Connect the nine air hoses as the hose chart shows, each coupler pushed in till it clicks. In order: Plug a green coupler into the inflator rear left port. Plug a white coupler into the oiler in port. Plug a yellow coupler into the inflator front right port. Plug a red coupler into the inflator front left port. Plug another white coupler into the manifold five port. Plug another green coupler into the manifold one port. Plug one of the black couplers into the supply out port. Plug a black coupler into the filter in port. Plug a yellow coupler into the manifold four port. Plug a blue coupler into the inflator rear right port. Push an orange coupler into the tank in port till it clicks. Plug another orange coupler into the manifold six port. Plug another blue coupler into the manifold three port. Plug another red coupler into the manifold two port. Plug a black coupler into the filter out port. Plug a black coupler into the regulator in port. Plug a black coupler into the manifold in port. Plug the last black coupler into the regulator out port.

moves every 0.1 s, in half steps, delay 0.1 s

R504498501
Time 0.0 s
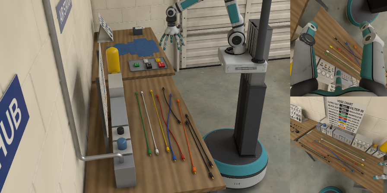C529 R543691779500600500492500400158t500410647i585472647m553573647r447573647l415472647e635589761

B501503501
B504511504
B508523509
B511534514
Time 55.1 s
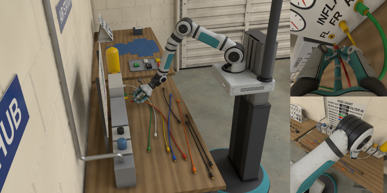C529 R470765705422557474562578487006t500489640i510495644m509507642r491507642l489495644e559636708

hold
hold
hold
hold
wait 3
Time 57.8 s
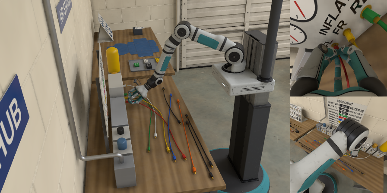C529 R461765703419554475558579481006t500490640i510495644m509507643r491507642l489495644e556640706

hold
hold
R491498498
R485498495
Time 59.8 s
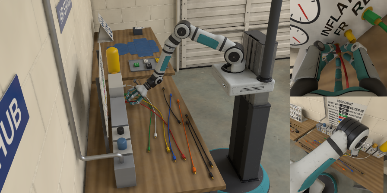C529 R461764703420554475559579481030t500475646i521493645m514517645r486518645l479493645e557639706

R553446506478524486500m501500500
R546446504467538481500i499500500m500499500l501500500
R538450497458550477500m499499500r500499500
R535458482453556474500
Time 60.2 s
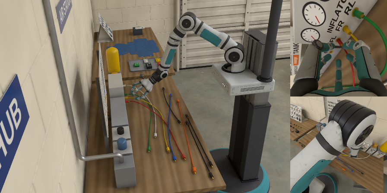C529 R472753705420557480560569460045t500470647i529490647m518525647r482525647l471491646e564625704

R536466467451556474500
R533478456449554477500
R527486449449554477500
R522494444451554476500
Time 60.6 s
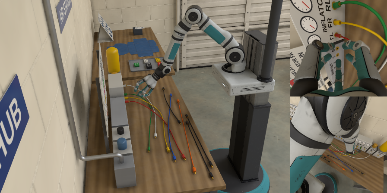C529 R478746701425565489547541422044t500470647i528491647m518524647r482524647l472490646e571614696

R521496440452556478500
R519500440452556478500
R518502443452556478500
R518502445454558478500
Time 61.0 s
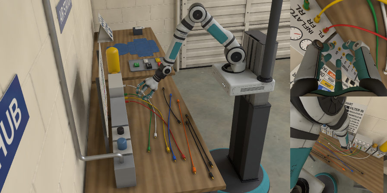C529 R483746688432573493513503401044t500470647i528491647m517524647r482524647l472490646e574610687

R518500445454560480500
R518502445456560479500
R516502445458560479500
R515502449463556482500
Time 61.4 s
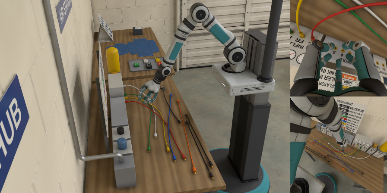C529 R488747674443582494462468413044t500470647i528491647m517524647r482524647l472490646e576608680

R514502454468550485500
R514502456470548484500
R514502456472550484500
R514502456474550483500
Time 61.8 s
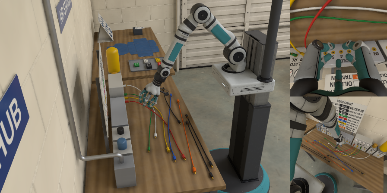C529 R490748664451587494429456445044t500470647i528491647m517524647r482524647l472490646e577608675

R516502455476552485500
R516502453478556485500
R515502451476560485500
R517502447476566483500
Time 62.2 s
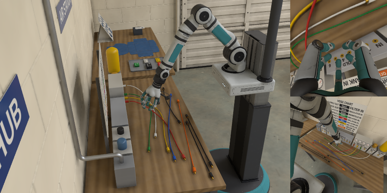C529 R493748654460591495410459484044t500470647i528491647m517524647r482524647l472490646e577608670

R517502447475570481500
R518502445475572481500
R516502445475572481500
R517502447477570481500
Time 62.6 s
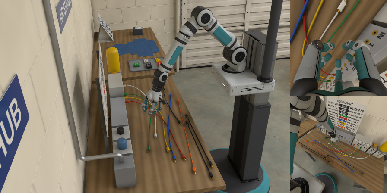C529 R496749644468595496409471531044t500470647i528491647m517524647r482524647l472490646e577610664

R517504449479570480500
R517504449479572478500
R515508449481572478500
R515512451482570475500
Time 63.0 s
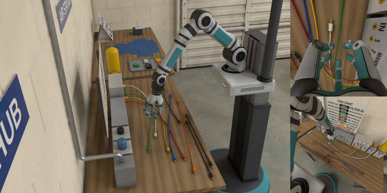C529 R500751631482598494441494581044t500470647i528491647m517524647r482524647l472490646e575613659

R514516456484568475500
R510522465489560478500
R508528473492546481500
R507532484495530487500
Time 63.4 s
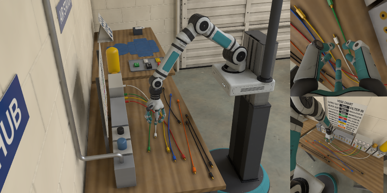C529 R503755621495599489488510599044t500470647i528491647m517524647r482524647l472490646e571618655

R505530495496518493500
R502522500
R501512504
hold
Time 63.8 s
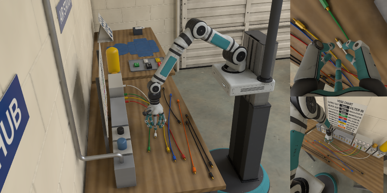C529 R504761618500599487505513599044t500470647i528491647m517524647r482524647l472490646e568624654

R500500502
hold
R502498502
hold
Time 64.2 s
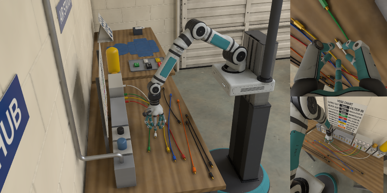C529 R504762618499599487504513599044t500470647i528491647m517524647r482524647l472490646e567624654

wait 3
R501498504
hold
R501496504
hold
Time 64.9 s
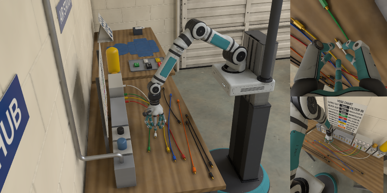C529 R504762618499599487504513599044t500470647i528491647m517524647r482524647l472490646e567624654

hold
R503518503500504500500
R501536504500506500500
R501544504500506500500
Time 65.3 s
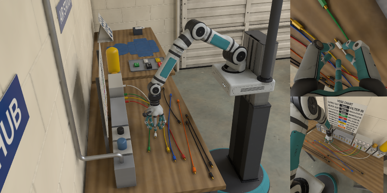C529 R504765619499599487506513599044t500470647i528491647m517524647r482524647l472490646e567625654

R501540504500506500500
R503538503
R501532504
R501524504
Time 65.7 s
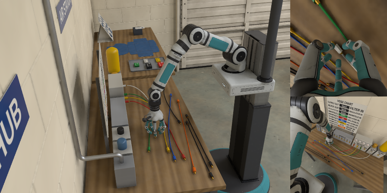C529 R504774619499599487509513599044t500470647i528491647m517524647r482524647l472490646e563631652

R500512502t500502500i498501500m499498500r501499500l501501500
R502506502t500501500i495502500m497495500r503496500l504502500
hold
Ri495502500m497496500r503496500l504501500
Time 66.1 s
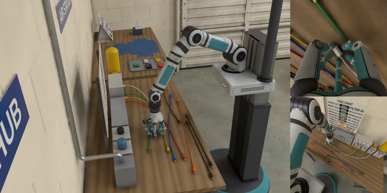C529 R504776619499599487509513599042t500469647i527491647m516523647r483523647l473491646e562633652

Rt500502499i498501499m499498499r501499499l501500499
Rt500506498i495502497m497495497r503496497l505501498
Rt500509497i491503495m494492495r506493495l509503496
Rr505493496
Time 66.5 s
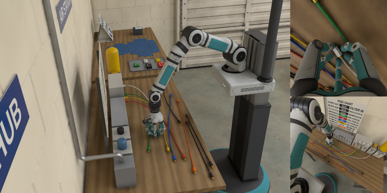C529 R504776619499599486509514599033t500471646i521493645m513517645r486519645l478493645e562633652

Rt500506498
Ri497501499r502497499l503501499
R505500505498502500500t500506498m497496498
R506498507486502501500
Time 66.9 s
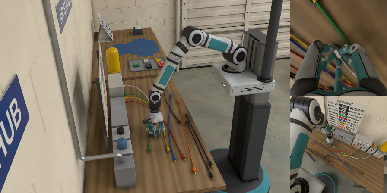C529 R504776619499599486509514599026t500474645i514496642m511515644r489515643l485495642e562633652

R504494509472500502500m497495498r503497499
R502490510464500502500
R502490510462500503500
R502492510460500505500
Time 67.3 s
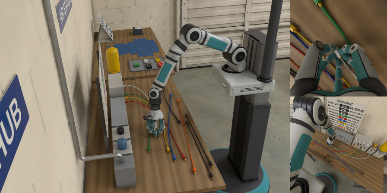C529 R504775619498595469509531595025t500475645i514496642m511515644r489515644l485495642e561632658

R502492510462500505500t500503499i498500500m497497498r503497498l502501500
R500494508466500504500r503497498
R501496506474500504500t500502500
Rt500502500i498501499m496497498
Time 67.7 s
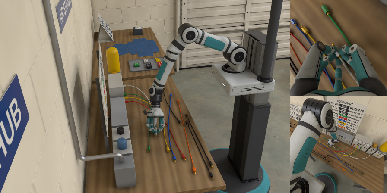C529 R504774620495582443508557582018t500480643i513496642m510511643r490513643l486495643e558633666

Rl502501499
Rt500502500r503497499
R500498502i497501500l503501499
R500496502t500509496i488504493m490489492r509489492l512504493
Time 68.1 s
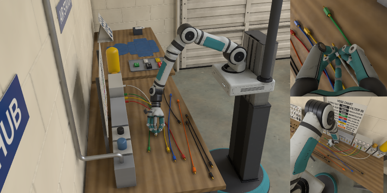C529 R504774620494581441508559580016t500482644i512496642m510511643r490512643l486495643e557634667

R500494502t500518489i476508482m483479481r517478481l524508482
R502488502t500522485i470510474m479474473r521474473l530510474
R502480502r521475474
R501468504502502500500
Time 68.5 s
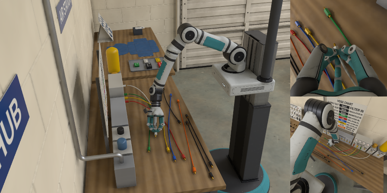C529 R504773620494581441508559580007t500488641i510496642m508507642r491508642l488495642e557633667

R501456506508504500500l529511474
R501448512517510502500m479476474
R499448521526518504500
R497454533530526505500
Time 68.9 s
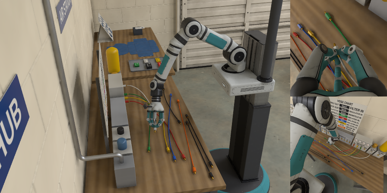C529 R504763622490585449512552584007t500489641i510496642m508507642r491508642l489495642e562625667

R495464548530534507500
R492474561527540512500i470511473l530512474
R489484568524542517500
R488492571521542520500
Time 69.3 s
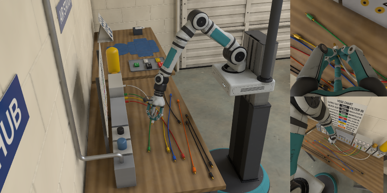C529 R501756633473592472532536588006t500489641i510496642m508506642r491507642l489495642e571614666

R490498572519544520500
R491502576516544523500
R491502578514542525500
R489502578509542529500
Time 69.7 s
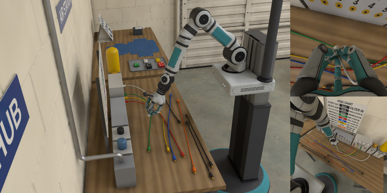C529 R498756649454589495553532578006t500489641i510496643m508507642r491507642l489495643e575611666

R489504578505540532500
R483506576498538535500
R475510571490534537500
R467514561484530537500
